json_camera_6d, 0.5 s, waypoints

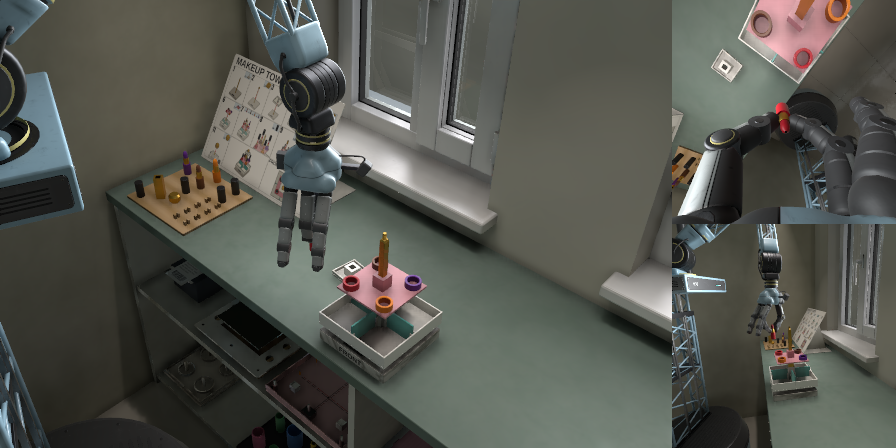R -42 8 1284, -1 83 56, -21 55 -81, 9, tips 0 -17 175, 30 94 176, 0 15 177, -30 99 175. Base. Camera 1009, 0 -80 -59
{"arm": {"position": [-0.042, 0.008, 1.284], "rotation": [0.977, 0.130, -0.168, -0.212, 0.546, -0.810], "gripper": 0.009, "thumb": [0.000, -0.017, 0.175], "index": [0.030, 0.094, 0.176], "middle": [0.000, 0.015, 0.177], "ring": [-0.030, 0.099, 0.175]}, "base": [0.000, 0.000, 0.000]}

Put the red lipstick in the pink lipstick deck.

{"arm": {"position": [0.028, 0.050, 1.253], "rotation": [0.918, 0.235, -0.319, -0.396, 0.508, -0.765], "gripper": 0.000, "thumb": [0.000, -0.007, 0.171], "index": [0.030, 0.095, 0.176], "middle": [0.000, -0.002, 0.170], "ring": [-0.030, 0.100, 0.175]}, "base": [0.000, 0.000, 0.000]}
